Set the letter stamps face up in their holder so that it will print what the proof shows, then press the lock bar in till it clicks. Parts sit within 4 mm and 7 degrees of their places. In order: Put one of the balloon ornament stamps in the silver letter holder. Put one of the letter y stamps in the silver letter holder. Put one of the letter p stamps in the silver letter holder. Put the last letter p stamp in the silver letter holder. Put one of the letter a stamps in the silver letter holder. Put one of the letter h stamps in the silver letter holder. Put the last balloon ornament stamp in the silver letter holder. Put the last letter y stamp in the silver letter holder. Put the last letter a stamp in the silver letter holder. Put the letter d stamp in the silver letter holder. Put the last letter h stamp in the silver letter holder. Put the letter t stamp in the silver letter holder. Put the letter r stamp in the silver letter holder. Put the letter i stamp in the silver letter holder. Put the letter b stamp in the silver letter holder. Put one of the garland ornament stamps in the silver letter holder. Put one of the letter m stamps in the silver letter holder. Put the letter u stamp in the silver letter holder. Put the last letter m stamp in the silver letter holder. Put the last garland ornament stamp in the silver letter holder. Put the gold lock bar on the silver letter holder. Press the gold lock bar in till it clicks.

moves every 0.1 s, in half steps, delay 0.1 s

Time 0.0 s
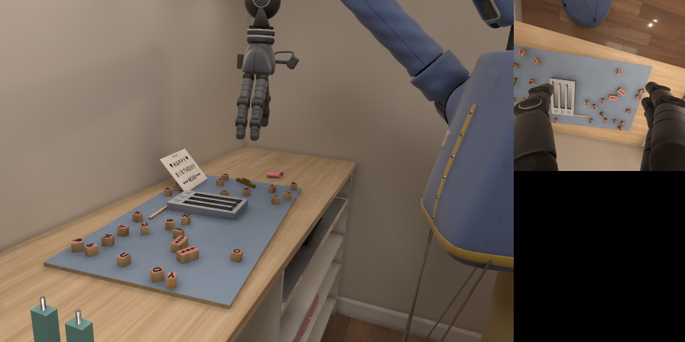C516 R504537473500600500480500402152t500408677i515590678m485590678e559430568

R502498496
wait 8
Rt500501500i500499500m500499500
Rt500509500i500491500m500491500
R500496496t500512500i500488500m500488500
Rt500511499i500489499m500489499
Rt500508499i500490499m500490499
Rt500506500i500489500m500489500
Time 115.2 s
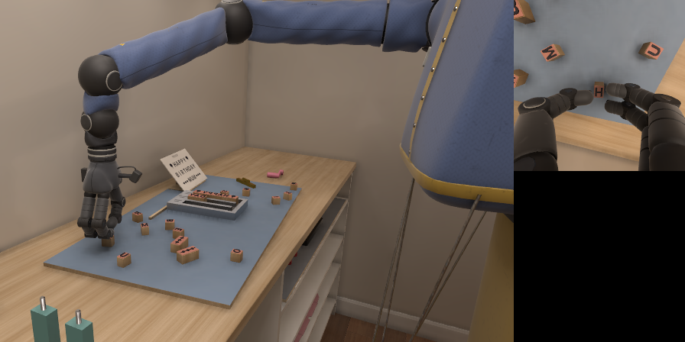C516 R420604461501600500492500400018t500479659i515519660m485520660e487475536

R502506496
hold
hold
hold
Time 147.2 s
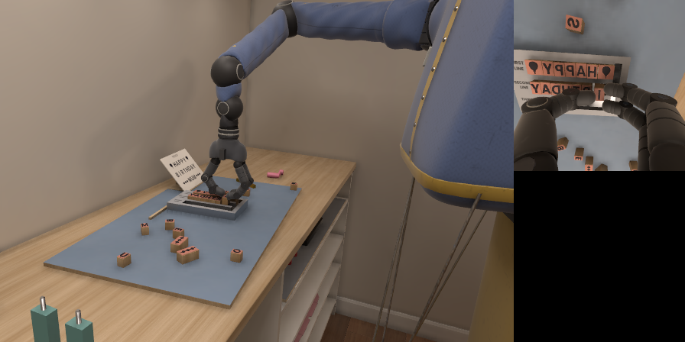C516 R485600523500600500596500472011t500483659i515516660m485516661e529465609

R498504499
R498502499
hold
hold
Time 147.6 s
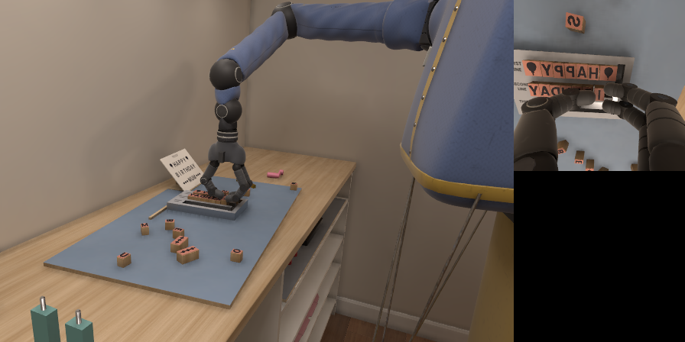C516 R484602524500600500596500473011t500483659i515516660m485516661e528466608

hold
Rt500502499i500499499m500498499
Rt500500499i500499500m500499500
Rt500498500i500502500m500502500
Rt500497500i500503500m500503500
Rt500497500i500504500m500504500
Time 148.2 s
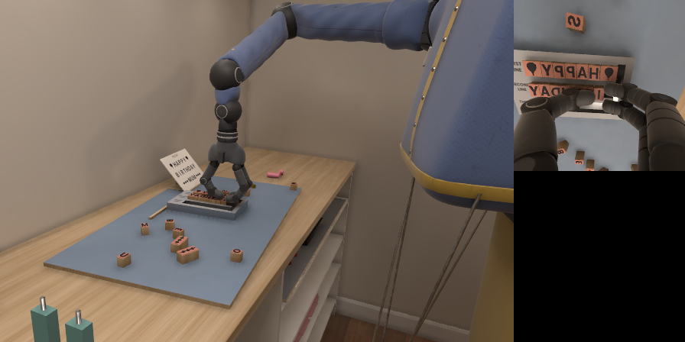C516 R484602524500600500596500472012t500482658i515516660m485516661e528466609

hold
Ri500501500
hold
R501492498
R501482498
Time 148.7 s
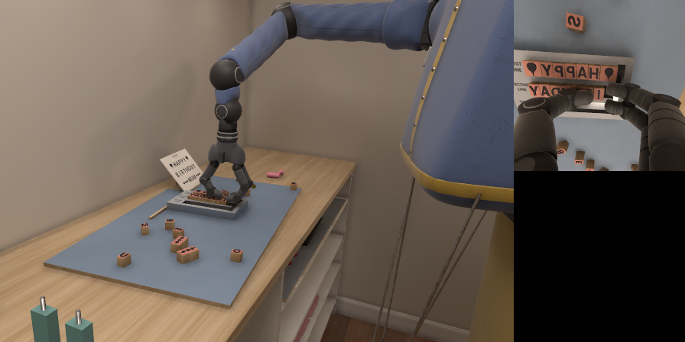C516 R484602524500600500596500472018t500479658i515519660m485520661e528466609

R498466492500492500500e501478498
R489452483500480500500e494464490
R479448472500460500500
R466456461502438501500
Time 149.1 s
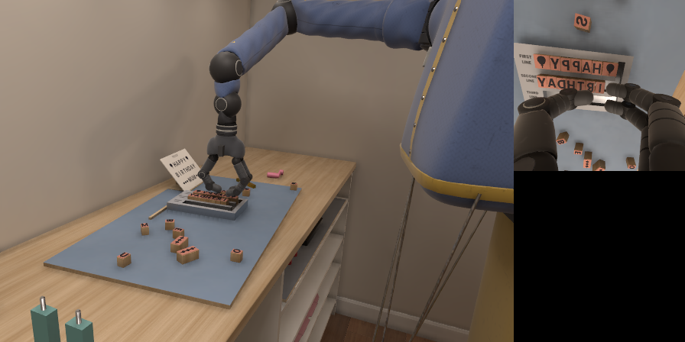C516 R483596522500600500598500479018t500479658i515519660m485520661e528461608

R458468455502424501500
R456478451500418500500e459476450
R457486449500418500500e457472445
R455490448502418501500e456478442
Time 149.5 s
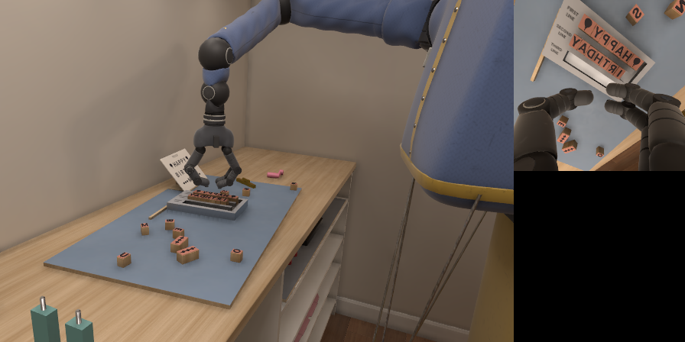C516 R474589514500600500594500533018t500479658i515519660m485520661e520454598

R453492447502416501500e458486443
R455496448499418502500e463488446
R453502447499416502500e462490441
R455508448499418502500e463492439
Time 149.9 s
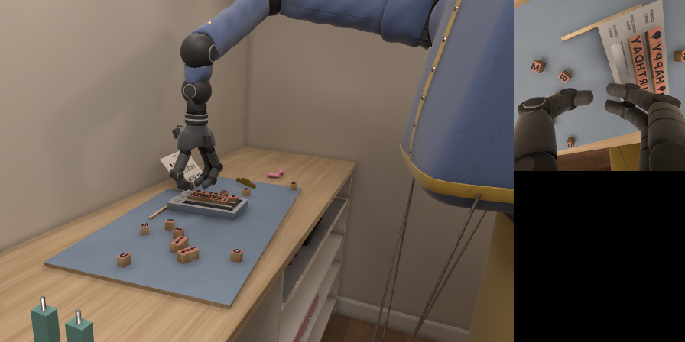C516 R464588503500600500557500582018t500479658i515519660m485520661e511449585

R456512451499422502500
R459516453499428502500
R468524462501446503500
R477530472501468503500
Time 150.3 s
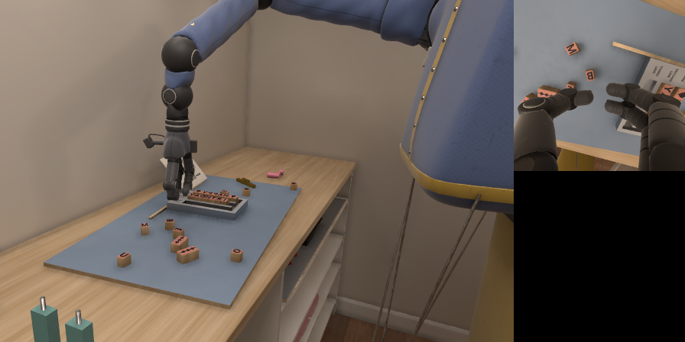C516 R454591492500600500501500600018t500479658i515519660m485520661e502447571

R487526482500486500500
R493516492
R500506496499500502500
hold
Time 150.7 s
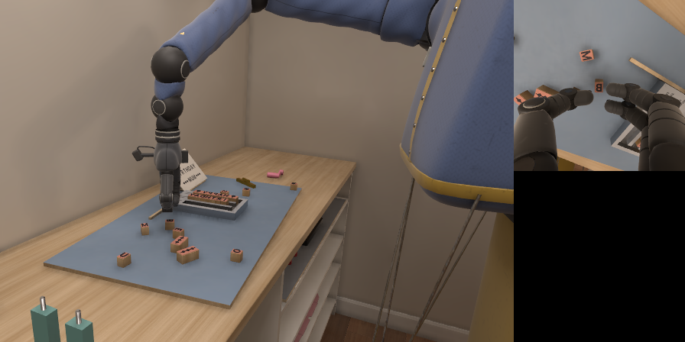C516 R450597488501600500485500599018t500479658i515519660m485520661e499450565

hold
R501498498
hold
hold
hold
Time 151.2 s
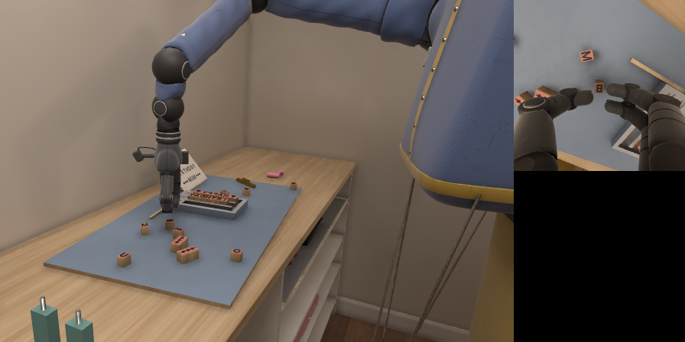C516 R450597488500600500485500599018t500479658i515519660m485520661e499451565

hold
R503506499
R503514499500498500500
R503522499
R503526499502498501500
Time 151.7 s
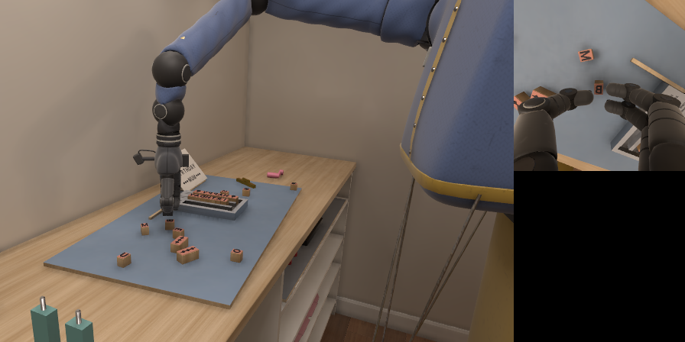C516 R450600488500600500485500599018t500479658i515519660m485520661e499452565

R505526498
R504520497
R501512498
R501506498
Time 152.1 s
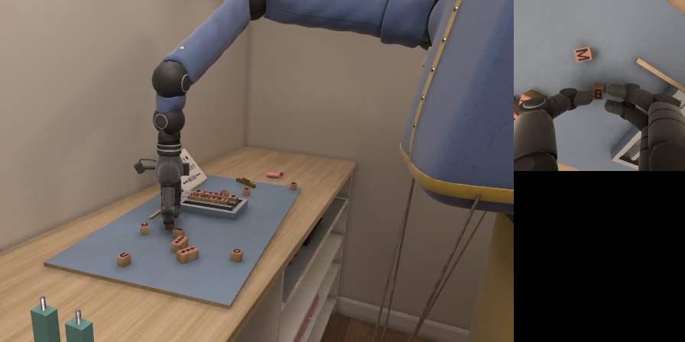C516 R451605489500600500484500599018t500479658i515519660m485520661e498456564

hold
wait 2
Rt500505500i500495499m500494499
hold
Rt500505500i500495500m500494500
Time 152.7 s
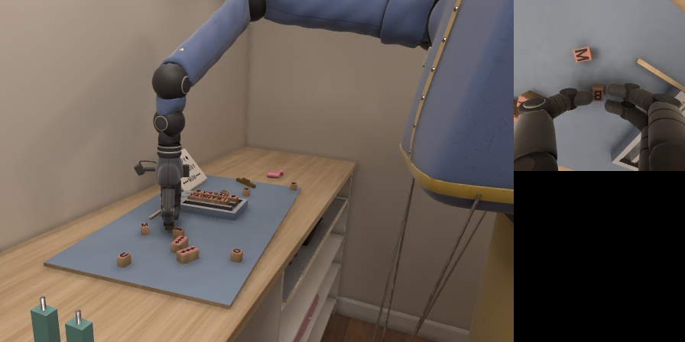C516 R451606489500600500484500599016t500480658i515518660m485519661e497457564

Rt500499500i500499500m500499500
Rt500501499m500499499
Rt500503498i500498499m500497498
R502492496t500503498i500498499
R502482496t500504498i500497499
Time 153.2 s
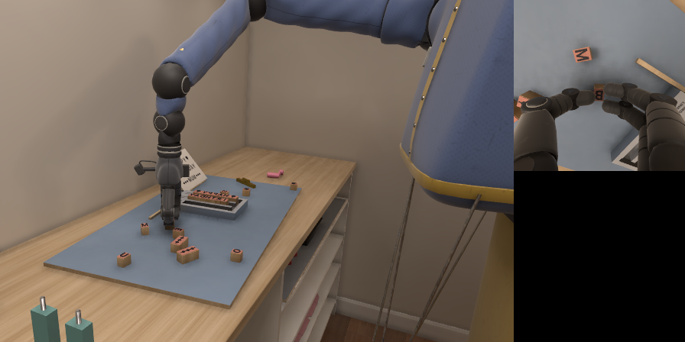C516 R451606489500600500484500599011t500482659i515516660m485515660e497457564

R504464500500504500500
R512444507500512500500m500496498e514466517
R523438517500532500500e521470532
R537446529500560500500e531484553
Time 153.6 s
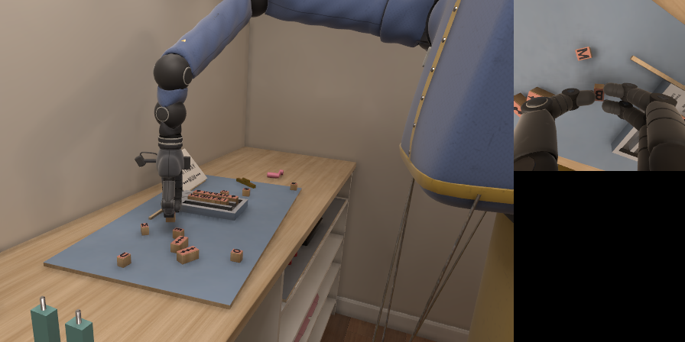C516 R452599489499600500488500599011t500482659i515515660m485515660e499452566

R547462539499578497500e536502567
R553472545499586497500e538510568
R555482546501588498500e539512567
R555488541501584498500
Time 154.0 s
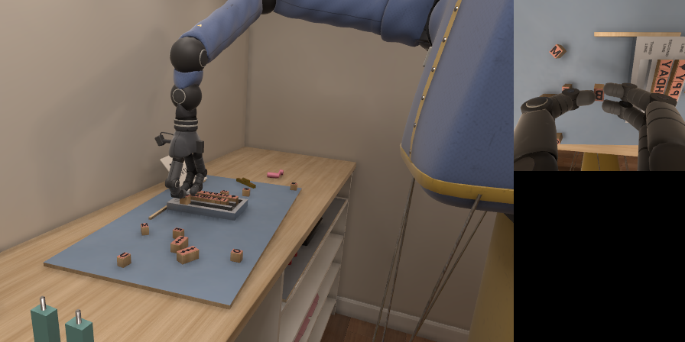C516 R461590498499600500541500591011t500482659i515515660m485515660e507450580

R556492544501586498500
R556494544500588500500
R557500547501586498500e545522560
R555504546499584497500e544518553
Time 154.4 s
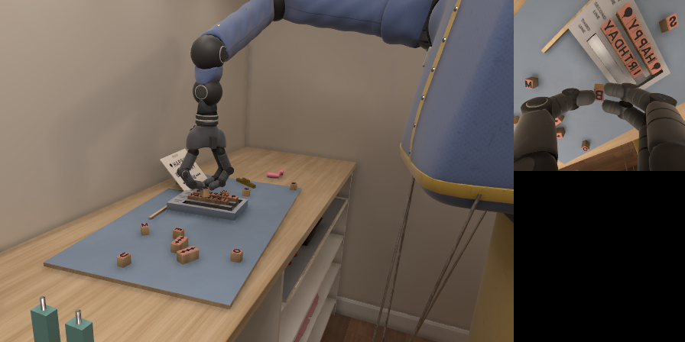C516 R473588508499600500588501547011t500482659i515515660m485515660e517454594

R554508543499582497500e546522554
R552512539501574498500e543526551
R543518534500558500500e539526542
R536524526500534500500
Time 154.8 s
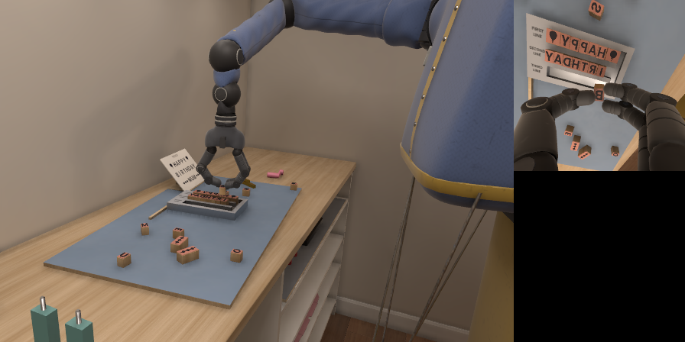C516 R485590518500600500599500488011t500482659i515515660m485515660e526458606

R524524518501516498500
R511514506
R503506499
hold
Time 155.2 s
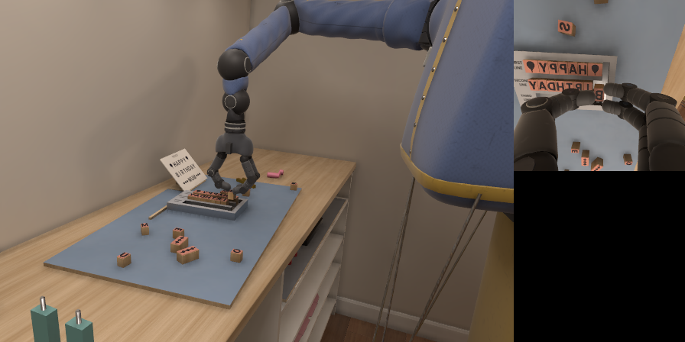C516 R490595522500600500596500471011t500482659i515515660m485515660e530462610

hold
hold
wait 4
R501500498
R501502498500498500500
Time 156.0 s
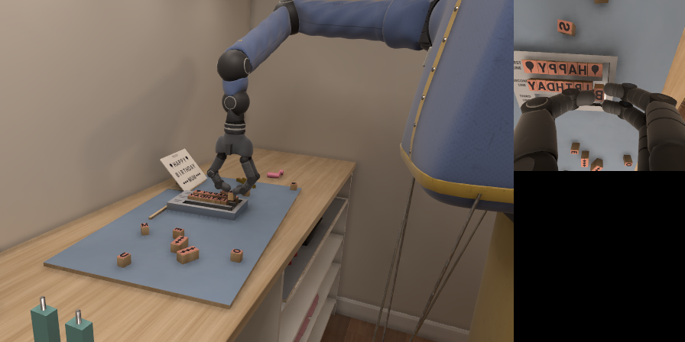C516 R490596522500600500596500471011t500482659i515515660m485515660e530462610

R501508498
R502510496
R502512496
R501512498
